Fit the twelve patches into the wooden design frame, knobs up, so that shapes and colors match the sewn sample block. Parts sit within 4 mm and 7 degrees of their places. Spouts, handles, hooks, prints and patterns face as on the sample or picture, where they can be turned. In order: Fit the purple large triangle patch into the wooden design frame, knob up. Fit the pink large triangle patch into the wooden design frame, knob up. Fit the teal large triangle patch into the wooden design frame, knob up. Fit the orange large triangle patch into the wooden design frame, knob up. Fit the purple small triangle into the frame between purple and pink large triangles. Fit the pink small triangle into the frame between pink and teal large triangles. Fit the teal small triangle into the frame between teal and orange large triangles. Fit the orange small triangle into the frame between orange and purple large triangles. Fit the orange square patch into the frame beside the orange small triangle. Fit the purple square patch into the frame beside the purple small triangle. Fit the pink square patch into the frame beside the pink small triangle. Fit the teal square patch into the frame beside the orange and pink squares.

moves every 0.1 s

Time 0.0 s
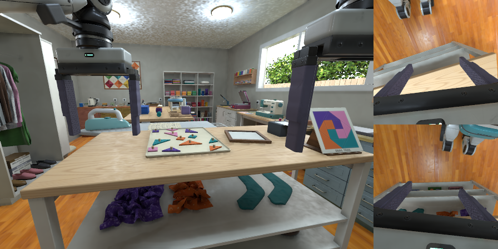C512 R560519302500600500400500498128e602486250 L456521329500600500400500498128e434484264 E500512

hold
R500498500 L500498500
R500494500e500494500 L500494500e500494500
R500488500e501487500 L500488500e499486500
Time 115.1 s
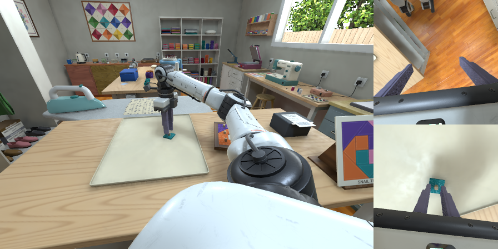C530 R479593399500600500539500592027e539545358 L388513222500600500464500407128e440477178 E432530

R501514501500500500481
R501510500
R501504500
hold
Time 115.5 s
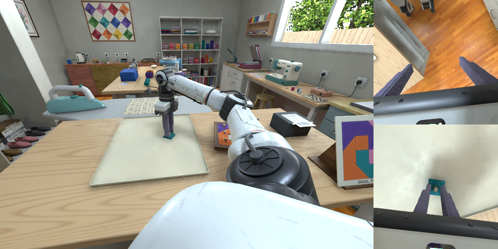C530 R480597399500600500539500592017e540545357 L388513222500600500464500407128e440477178 E432530

hold
hold
hold
R499500500500500500497
hold
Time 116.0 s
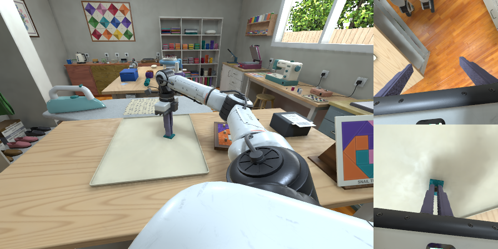C530 R480597399500600500539500592009e540545357 L388513222500600500464500407128e440477178 E432530

R500500500
hold
hold
R500491500
R502482500500501500500
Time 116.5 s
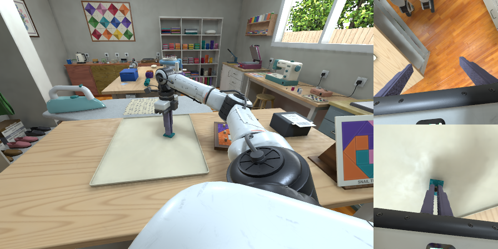C530 R480595399500600500539500592009e540545357 L388513222500600500464500407128e440477177 E432530

R508479499500504500500
R517481498500509500500
R530486497500515500500
R541491497500520500500
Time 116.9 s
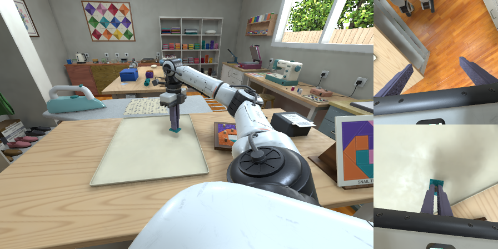C530 R490587398500600500555500584009e546541356 L388513222500600500464500407128e440477177 E432530

R549496496500523500500
R553499495500526500500e547474481
R554500496499527500500e543477477
R555500496499527500500e539480475
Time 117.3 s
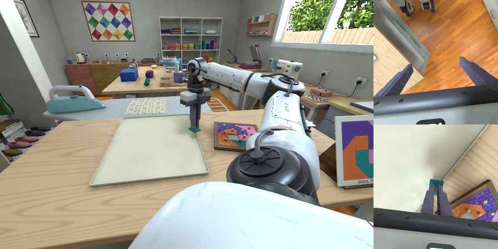C530 R514587397500600500583500556009e567530348 L388513222500600500464500407128e440477178 E432530

R555500496500527500500
R555500495500527500500
R555501495499526500500
R553502496499526500500
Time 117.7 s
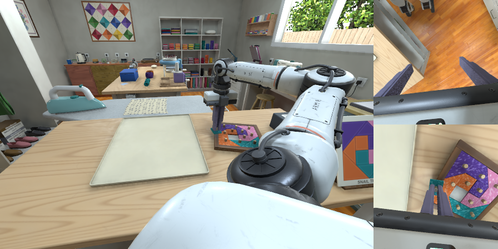C530 R538587395499600500599501517009e582523336 L388514222500600500464500407128e440477178 E432530

R548503496500524500500e519494478
R542505497500520499500e515498482
R531505498500515499500
R520504499500510500500
